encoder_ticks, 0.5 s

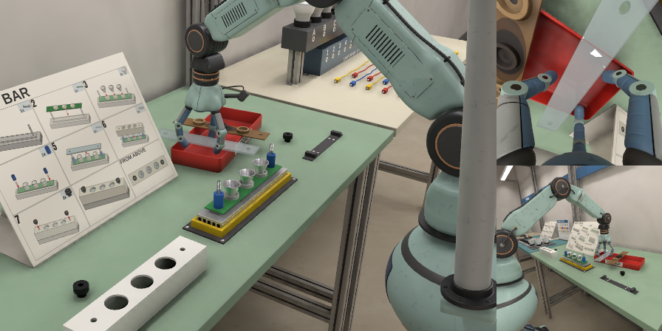R joints 8 39 79 2 53 -109, 567 -86 47, 0 0 -100, -18 98 0, 76, tips 0 -46 147, 40 23 146, -40 23 147. Torso joints 256. Base. Camera -145 1024 647, 42 -79 -45, -87 -49 5
2143,2491,2944,2065,2656,804,76,0,-46,147,40,23,146,-40,23,147,256,0,0,2048

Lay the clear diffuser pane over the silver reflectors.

2143,2490,2945,2065,2656,804,44,0,-34,146,29,17,147,-29,16,145,256,0,0,2048
